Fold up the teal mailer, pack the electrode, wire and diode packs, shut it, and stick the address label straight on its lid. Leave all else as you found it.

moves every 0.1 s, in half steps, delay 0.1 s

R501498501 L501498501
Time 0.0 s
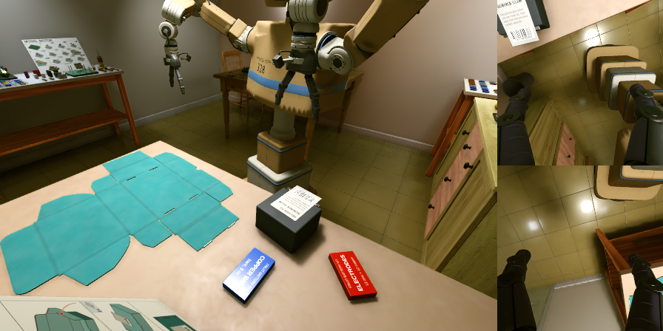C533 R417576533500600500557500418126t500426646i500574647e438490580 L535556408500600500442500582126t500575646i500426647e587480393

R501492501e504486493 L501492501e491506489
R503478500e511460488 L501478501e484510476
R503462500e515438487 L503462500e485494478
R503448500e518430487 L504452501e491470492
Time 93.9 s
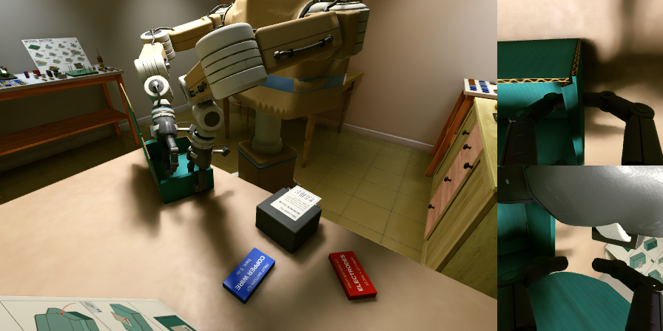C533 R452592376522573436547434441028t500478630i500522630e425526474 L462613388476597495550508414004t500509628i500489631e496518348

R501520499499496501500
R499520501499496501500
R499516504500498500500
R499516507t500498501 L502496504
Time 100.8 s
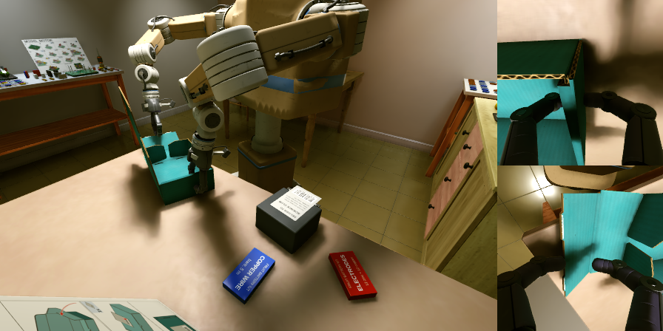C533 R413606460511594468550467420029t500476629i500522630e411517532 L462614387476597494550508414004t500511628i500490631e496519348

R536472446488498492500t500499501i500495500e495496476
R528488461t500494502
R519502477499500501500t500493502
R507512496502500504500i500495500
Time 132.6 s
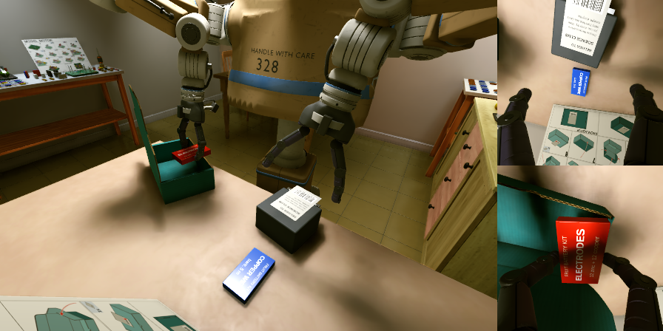C533 R459587399487598488567499425051t500467646i500535646e425489412 L526569342474596495585521451126t500575646i500426647e592489327

B501500456
B500500464
B499500474
B500500483
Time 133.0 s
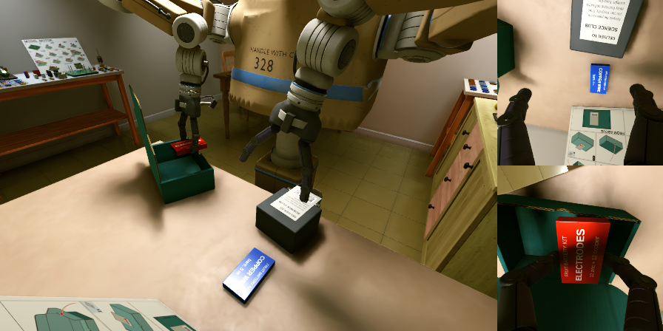C533 R456587409486598490557499418051t500467646i500535646e423489427 L514569344473596498578521441126t500575646i500426647e577489320

hold
hold
hold
hold
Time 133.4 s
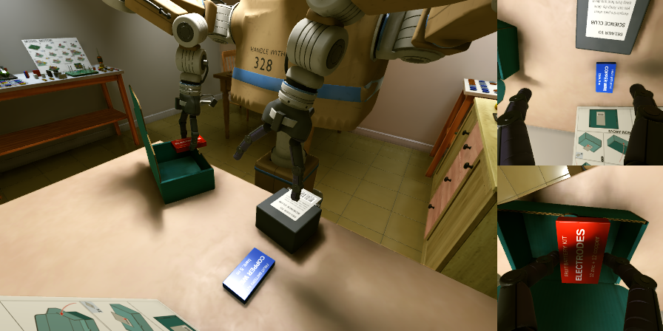C533 R455587413486598490553499415051t500467646i500535646e423489431 L511569345473596499576521438126t500575646i500426647e573489319

hold
hold
R464514494500504500500
R429536488503508500500
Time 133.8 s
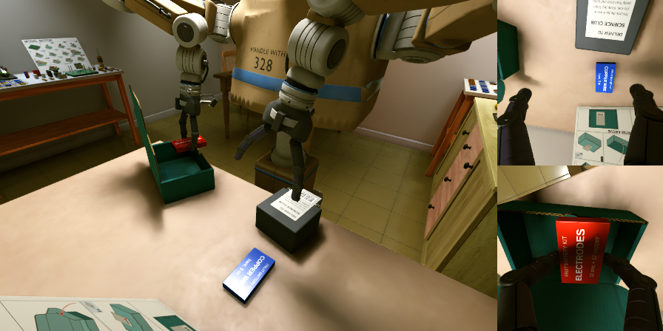C533 R454587413486598490553499415051t500467646i500535646e423489431 L511569345473596499576521438126t500575646i500426647e573489319

R433566492
R462586497499502501500
R484590499
R497582500e498566493
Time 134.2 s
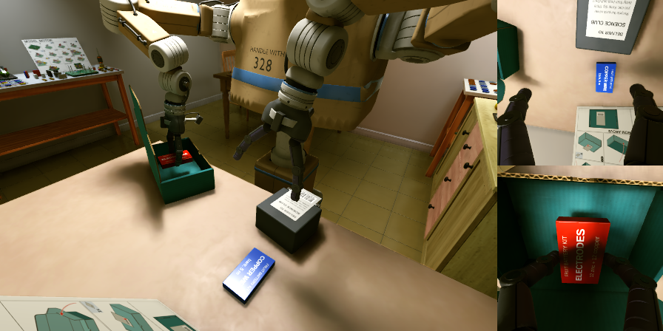C533 R442602411485599492550500413051t500467646i500535646e416501438 L511569345473596499576521438126t500575646i500426647e573489319

R501560501e504546493
R504536501
R503516503
hold
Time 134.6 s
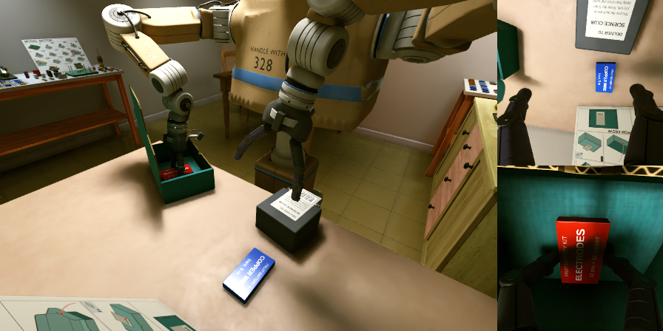C533 R442614411485599492550500414051t500467646i500535646e416512437 L511569345473596499576521438126t500575646i500426647e573489319

hold
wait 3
R503496500
hold
hold
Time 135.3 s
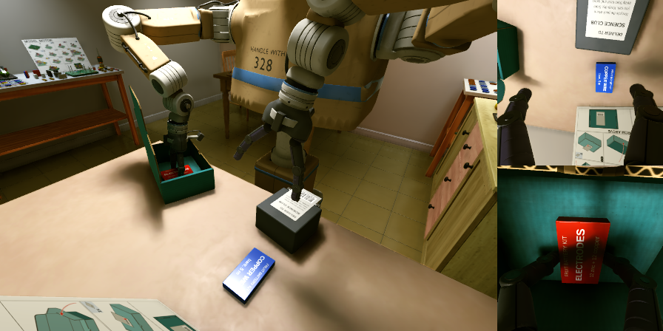C533 R442614411485598491550500414051t500467646i500535646e416512437 L511569345473596499576521438126t500575646i500426647e573489319

hold
Rt500505499i500493499 L534506469499486499500t500488500i500512500
R501490501t500499500i500499500 L564514437500470497500
R504450501t500498500i500502500 L580520424500464497500t500489499i500510499
R506410500t500496500i500504500 L580522427498464496500t500493499i500510499e576514489
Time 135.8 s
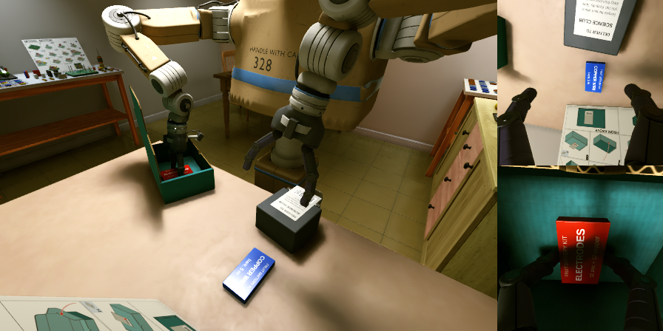C533 R442614411485598491550500414052t500467646i500535646e416512437 L517571339474597496582520447113t500565647i500436647e581490317

R503400500t500494500i500505500 L578524428498464496500t500494500i500511500e571502498
R500412503 L577524427500462494500t500494500i500512500e568504501
R500446503i500501500 L577526427500462494500t500494500i500511500
Rt500499500 L575528428498462493500t500493500i500505500
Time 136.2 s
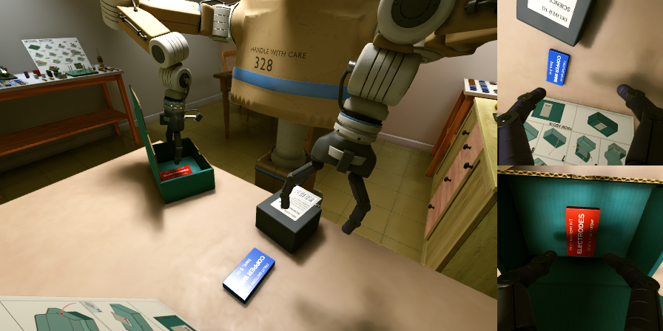C533 R443595411485598491550500414063t500461646i500540647e415498440 L534577322479597490594517471092t500557646i500448647e597492316

L575528428498462493500t500493500i500504500
L577528430498462493500i500501500
L576526431500462494500t500496500i500515499
L580526429500462494500t500499500i500502500e536514509
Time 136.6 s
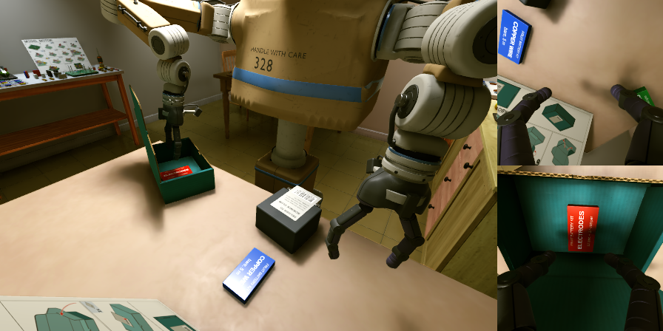C533 R442593410485598491550500414064t500460646i500540647e415496440 L549582308486598486599513494079t500549646i500454647e610498317

L578524431498464493500t500498500i500499500
L576524431498464493500t500498500
L578524431500464492500
L577524432500464492500
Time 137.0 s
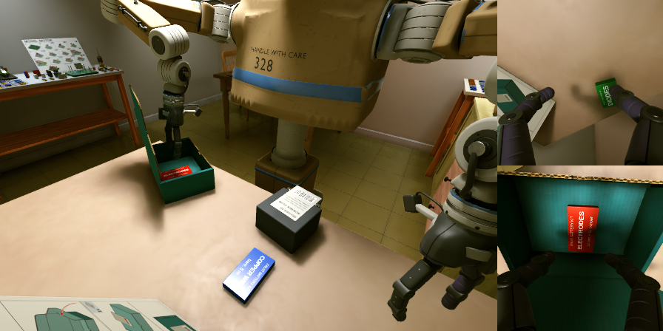C533 R443593410485598491550500414064t500460646i500540647e416496440 L568590290496599484596508525073t500546646i500457647e617501319

L570530440500466489500
L559536449500470489500
L534524469500480492500
hold
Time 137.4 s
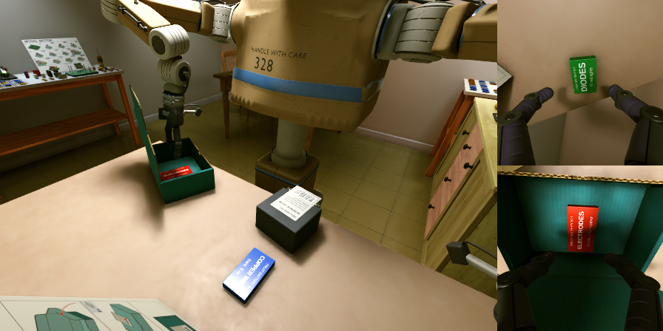C533 R443593410485598491550500414064t500460646i500540647e416496440 L584597277507599485587501549073t500545646i500456647e616505318

L499496501
hold
hold
hold
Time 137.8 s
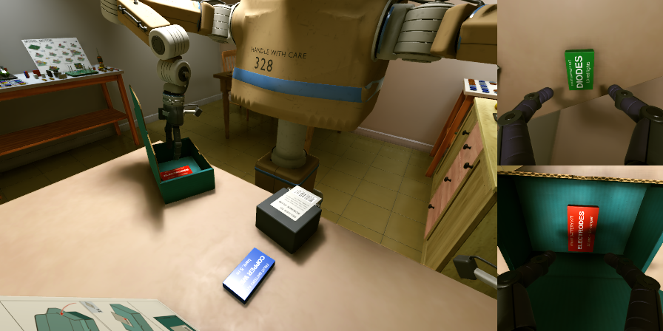C533 R443593410485598491550500414064t500460646i500540647e415496440 L585598275509598485586500551073t500545646i500456647e615506318

hold
L496494504
R497498503
hold
hold
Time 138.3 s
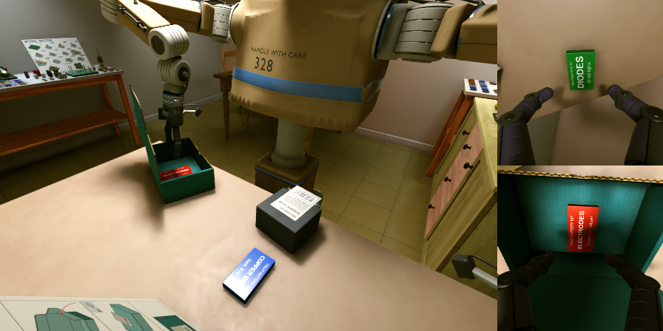C533 R442593410485598491550500414064t500460646i500540647e415496440 L585598275509598485586500551073t500545646i500456647e615506317

hold
L504534493t500498500i500503500
L509568484t500494500i500509500
L509570487t500498500i500503500
